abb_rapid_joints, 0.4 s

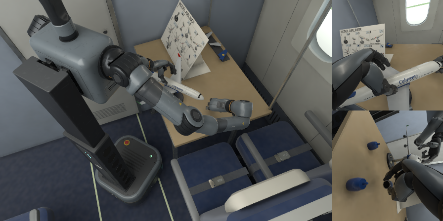R joints -7 60 -14 54 -54 86 8, 377 -465 895, 48 33 -81, -38 91 15, 0, tips 3 41 118, 25 65 125, 6 44 67, -13 40 60. L joints 35 9 -85 112 -11 -86 106, 343 -216 1041, 6 -42 -90, -100 3 -8, 56, tips 17 -10 124, 27 -83 125, 6 -83 124, -13 -40 66. Torso joints 814. Base. Camera -320 -660 1939, 44 33 -84, 52 -85 -6
T_ROB_R: MoveAbsJ [-6.9,59.5,-14.1,53.9,-54.1,86.1,8.3], vmax, fine, tool0;
T_ROB_R: g_MoveTo 0.0;
T_ROB_R: Set_thumb [3.3,41.1,117.6];
T_ROB_R: Set_index [25.1,65.0,124.6];
T_ROB_R: Set_middle [5.6,43.7,67.5];
T_ROB_R: Set_ring [-13.3,40.3,59.8];
T_ROB_L: MoveAbsJ [35.2,8.8,-85.2,111.9,-10.6,-85.6,106.3], vmax, fine, tool0;
T_ROB_L: g_MoveTo 56.4;
T_ROB_L: Set_thumb [16.9,-10.2,123.5];
T_ROB_L: Set_index [26.9,-83.1,124.8];
T_ROB_L: Set_middle [5.6,-83.0,124.4];
T_ROB_L: Set_ring [-13.1,-40.0,66.5];
Set_torso [813.9];
Set_base [0.0,0.0,0.0];

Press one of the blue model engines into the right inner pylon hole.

T_ROB_R: MoveAbsJ [-9.0,61.5,-12.4,57.7,-53.0,86.0,10.4], vmax, fine, tool0;
T_ROB_R: Set_thumb [28.5,79.0,92.7];
T_ROB_R: Set_index [22.2,10.1,80.6];
T_ROB_R: Set_middle [5.6,43.7,63.9];
T_ROB_R: Set_ring [-13.2,41.3,57.8];
T_ROB_L: g_MoveTo 56.5;
T_ROB_L: Set_thumb [16.7,-10.0,123.5];
T_ROB_L: Set_index [27.0,-83.4,124.7];
T_ROB_L: Set_middle [5.6,-83.3,124.4];
T_ROB_L: Set_ring [-13.4,-40.0,66.0];
